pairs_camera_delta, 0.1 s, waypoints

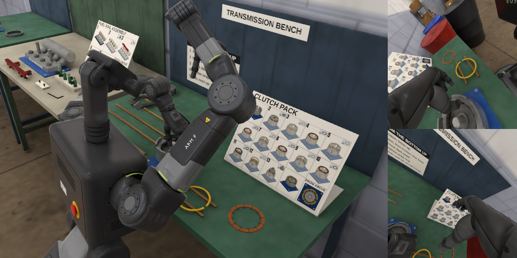R 46 -188 1094, -2 84 54, 81 -31 50, 96, tips 15 -12 123, 21 106 124, 4 106 125, -13 107 122, -28 104 102. L -66 63 1230, -1 84 55, -72 -39 58, 25, tips 15 -19 125, 15 -74 125, 6 -43 75, -10 -40 66, -22 -39 60. Base. Camera 1713, 2 -84 -55

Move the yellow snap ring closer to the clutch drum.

R: position x=-3 y=+0 z=-1 rotation rx=+0.1 ry=+0.0 rz=-0.1 | L: position x=-1 y=+0 z=-1 grip=+1 thumb thumb_x=+0 thumb_y=+0 thumb_z=+0 index index_x=+0 index_y=+0 index_z=+0 middle middle_x=+0 middle_y=+0 middle_z=+0 ring ring_x=+0 ring_y=+0 ring_z=+0 little little_x=+1 little_y=+0 little_z=+0 | base forward=-60 left=-1 turn_left=-9.4
